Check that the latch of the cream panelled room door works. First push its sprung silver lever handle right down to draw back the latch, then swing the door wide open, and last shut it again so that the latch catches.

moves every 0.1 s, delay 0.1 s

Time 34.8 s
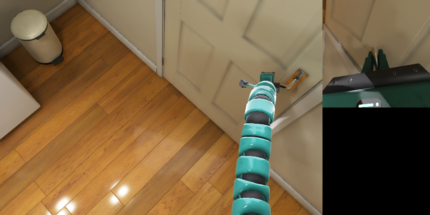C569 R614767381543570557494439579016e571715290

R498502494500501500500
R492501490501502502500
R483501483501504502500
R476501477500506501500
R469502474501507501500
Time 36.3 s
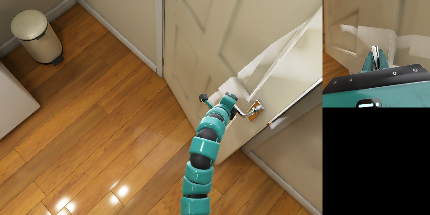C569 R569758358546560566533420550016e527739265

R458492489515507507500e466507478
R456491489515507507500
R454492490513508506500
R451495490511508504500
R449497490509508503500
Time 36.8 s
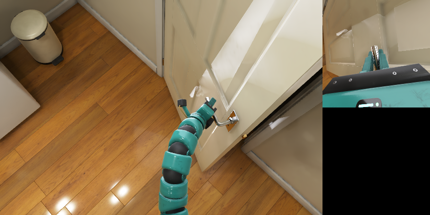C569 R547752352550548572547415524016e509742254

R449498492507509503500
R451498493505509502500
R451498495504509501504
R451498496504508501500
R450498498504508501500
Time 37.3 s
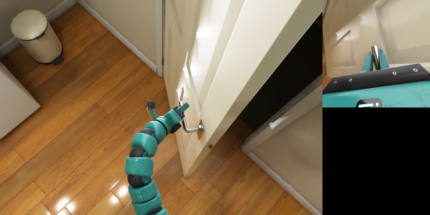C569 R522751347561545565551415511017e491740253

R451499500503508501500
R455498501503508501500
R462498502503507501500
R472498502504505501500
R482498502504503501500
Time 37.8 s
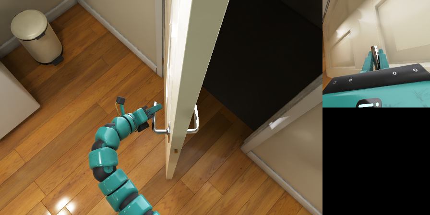C569 R497751346570545556552415504017e476728260

R492498501
R499498501503501501500
hold
hold
R501498501503501500534
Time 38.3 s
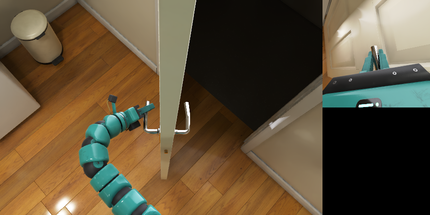C569 R492751347571545554553415502017e472724263

hold
hold
hold
hold
hold
R497498496
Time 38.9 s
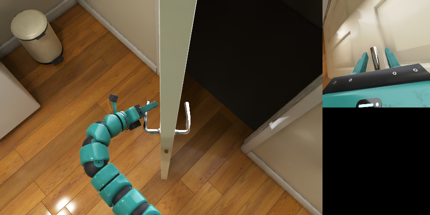C569 R493751347571544554553415500051e473724263

R487491489499500499500
R476484481
R471483475505499501500
R475486473511497503500
R483492474515496504500
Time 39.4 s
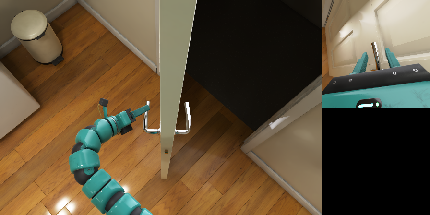C569 R484746341571543556553415499051e467723257

R492498477517495504500
R497501478519495504500
R500502478520495504500
R503505475519495503500
R504505473519495503500
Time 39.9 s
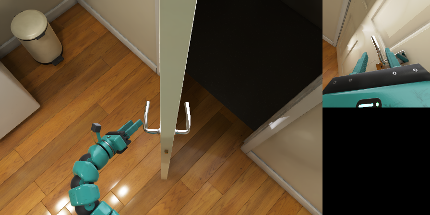C569 R480745328562529573561423479051e468739236

R508506471519495504500
R511508471519494504500e528534461
R516509470518494504500
R522511469518494505500
R529511467517494506500
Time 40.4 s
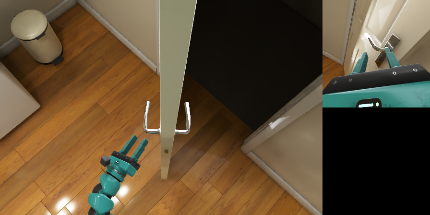C569 R484748314552506585569439462051e481757215

R536510466516494508500
R541510468513493509500
R545508472510493510500
R549508479506493512500
R552507489503493514500e548502472
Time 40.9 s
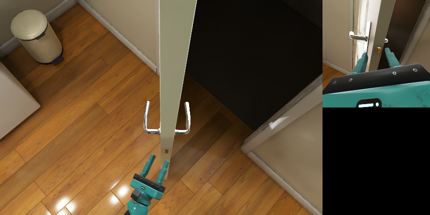C569 R504754297541491591582461459051e511770196

R551503502500494516500
R548501513497495517500e524493491
R539500520495494517500e516492503
R531497524495494516500e508492512
R526496527495495516500e509493521
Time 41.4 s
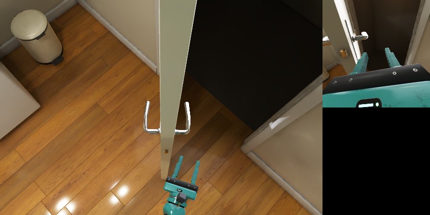C569 R529755299531504595594487470051e527768188

R522494528495495516500e519494530
R516494530494494516500e528493536
R513494530493494516500e531491539
R509493529493493516500e529488538
R505492526492493516500e526486536
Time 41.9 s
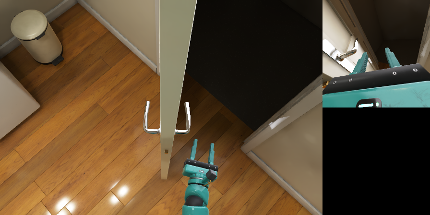C569 R541753315518521596597513479051e538764204

R501490523492492516500
R497490519492491516500
R492488516492491516500
R488490513491490515500
R485490512492490514500
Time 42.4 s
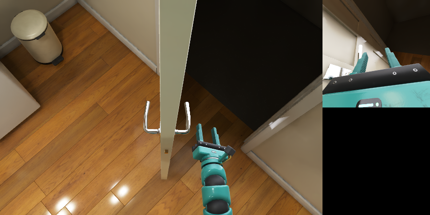C569 R542748327496536593591539489051e548757222

R484492510492490514500
R482495509491490514500
R481496509491490514500
R482498508492491512500
R485499506494492510500
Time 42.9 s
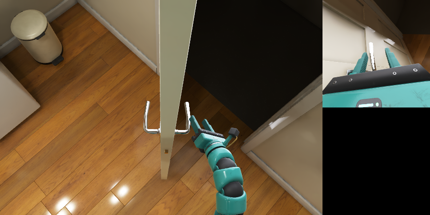C569 R533745333469545584579561497051e549751237

R490499503496495507500
hold
R498499499
R499499499
hold
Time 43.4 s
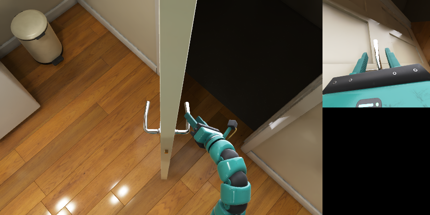C569 R529745335458546578572569498051e549749242

R495504507
R488511519
R484515525
R486513523
R490509514
R496502505
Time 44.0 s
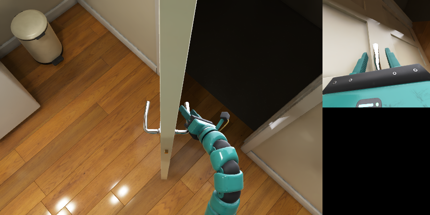C569 R524751344457547577572569498051e547750247

R498499500
R499500499500500499463
hold
R499499499500500500500
R499499499
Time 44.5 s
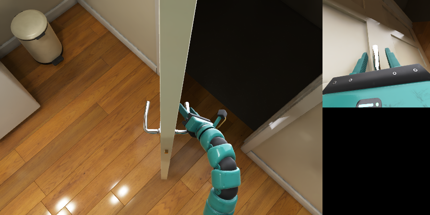C569 R523751346458547578573568498049e546750248

hold
hold
hold
R494499499500500501497
R487499498500501502497
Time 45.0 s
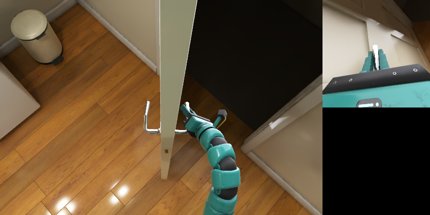C569 R523751346458547578573569497016e546750249

R475499496499501503500
R465499496499501504500
R456499496498501506500
R451499496497502507500
R448499498497502507506
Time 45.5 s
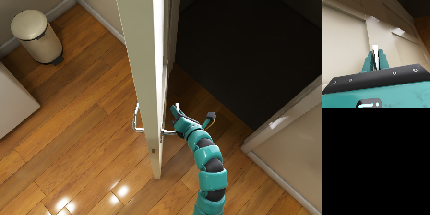C569 R511752345460547578569572492017e535750247

R447499499498502507500
R448498501499501507500
R449498502498501507500
R450498503498501507500
R450498504499501506500
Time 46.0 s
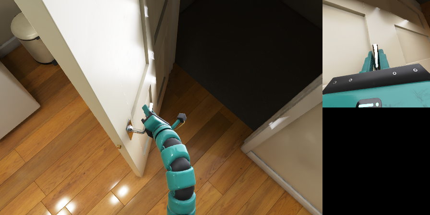C569 R485752346460547578559579483017e515748247

R450498506499501506500
R451498506499501506500
R452498507499501506500
R452498508499501505500
R453498510500501505500
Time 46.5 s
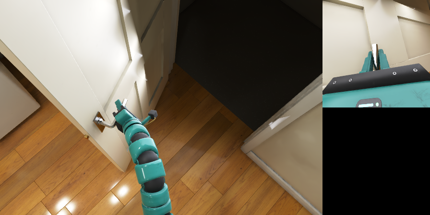C569 R459752351459547579549584476017e498742250

R454497510500500505500
R455497511500500505500
R456497512500500505500
R457497513500501504500
R458497514500500504500
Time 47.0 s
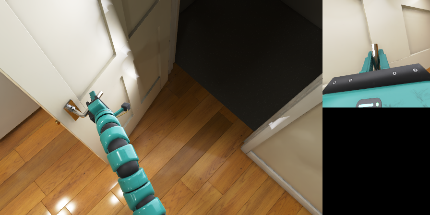C569 R435752360458545579541587472018e487733261

R461497513500500504500
R466498511500499503500
R472497508500499502500
R480497505e481480509
R488497500501499501500
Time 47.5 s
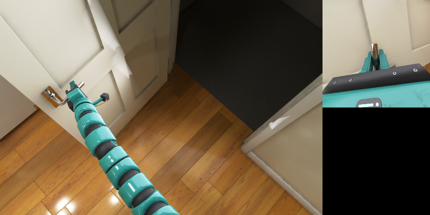C569 R416752370457544579534589469018e477717275

R494497496
hold
R498497495
hold
R500497494
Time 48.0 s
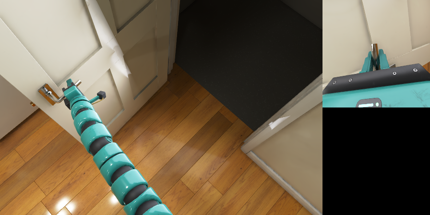C569 R413752372457544579533589469017e474714276

R505497490502499499500
R514497485502499498500
R522498481503498497500
R529498478503498496500
R535498478503498495500
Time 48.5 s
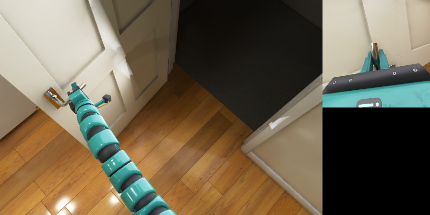C569 R420752367456544579535589470017e480725270

R537499479503498495500
R539499481503497495500
R540500484503497495500e518514479
R541500486504497494500e517512482
R543500488504497494500e522514487
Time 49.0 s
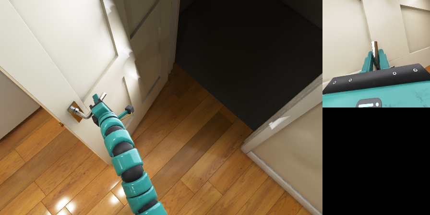C569 R443751355457545578543586473017e490738254

R543501489504497494500e526516491
R545501491504497494500e528514493
R545501493504497494500e530513496
R546501495504497494500
R547500497504497494500
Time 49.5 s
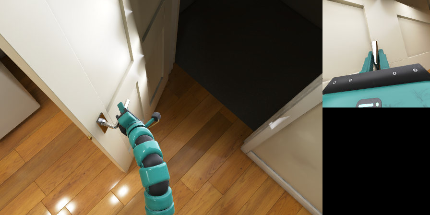C569 R467751347458547578551583478017e503744247

R547500498505496493500
R548500500505496493500
R549500502505496493500
R549500503505496493500
R550500504506496493500
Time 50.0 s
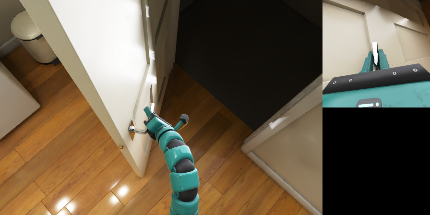C569 R492751343458548577561578485017e521749246

R549500506506496493500
R546500507505496493500
R541499507505496494500
R532499507505497495500
R523499506504498496500
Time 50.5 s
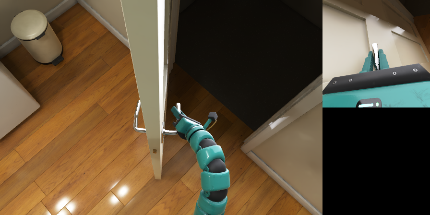C569 R517751344458548577570571494016e540750248

R512499505504498498500
R504498504
R499498503502499499500
hold
hold
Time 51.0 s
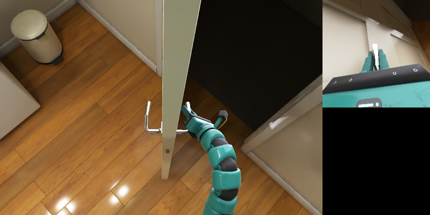C569 R524752345458548577573569497016e545750248

R498498503502499500534
hold
hold
hold
hold
R499499500
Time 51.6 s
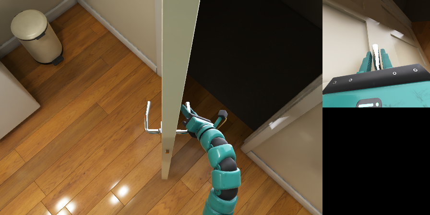C569 R523751346458547578573568498037e545750249

hold
hold
R502494491500500501500
R508486478499499502500e510498490
R516482471500500499500
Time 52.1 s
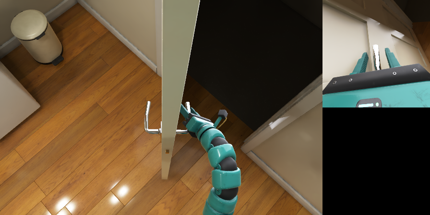C569 R524751345457547578573569498050e546750248

R522485470503504494500
R523490476507508490500
R519497484508509487500
R516502489509510485500
R515505491509510485500
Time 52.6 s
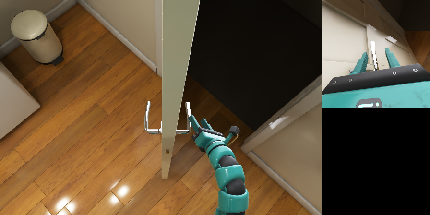C569 R534745332470545584580560496050e549751236

R514505490509510486500
R513507488509510485500
R509508485509509485500
R506509482508509485500
R502509479508509484500
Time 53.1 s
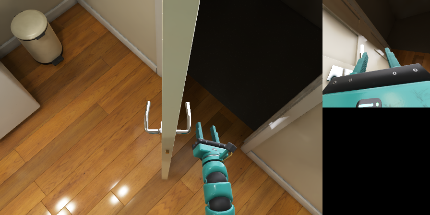C569 R542749326497536593592537489050e549757221

R498510476508508483500
R493508474508507483500
R490508471507507483500
R486505470507507483500e471511464
R482505469506506483500e481510467
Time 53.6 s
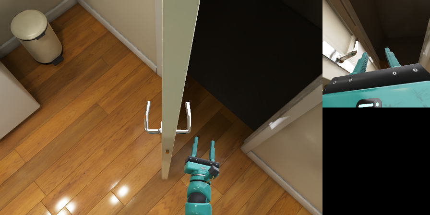C569 R540753314519520596597511479050e538764203

R477504470506506483500e492509474
R474503472507506483500e497509483
R468501475507506483500e497509493
R461499479506507483500
R455497486504507483500
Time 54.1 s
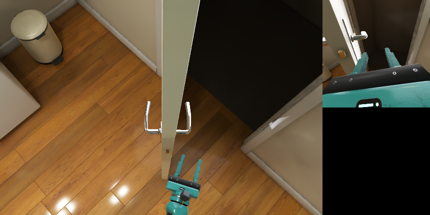C569 R527756298532501595594484469050e533769190

R450494497501508484500
R449494508498509485500
R450491519494508487500
R453490526491508489500
R457490530488507491500
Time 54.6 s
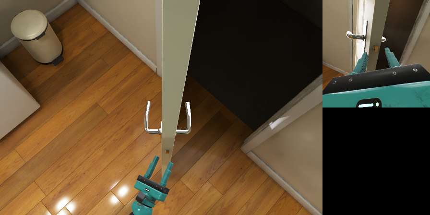C569 R502754299543490590580459457050e512771202

R463489532485507492500
R471489532483507493500
R477490531482506494500
R483490530481505496500
R489491528481505496500
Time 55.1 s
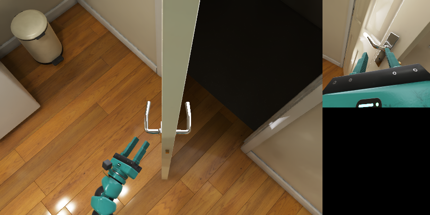C569 R483748316554506584567437461050e483757220

R493491526481505496500
R495494525481505497500
R498496524482505497500
R502496523482506496500
R505500520482505496500
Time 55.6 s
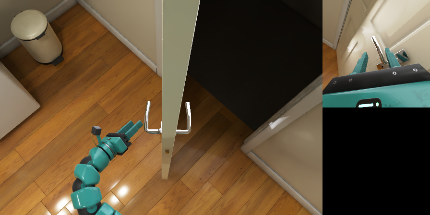C569 R480745330563529572559422479050e469739239

R506500518483505497500
R507500515486504497500
R506500510489503498500
R503500504
R501500500498500500500
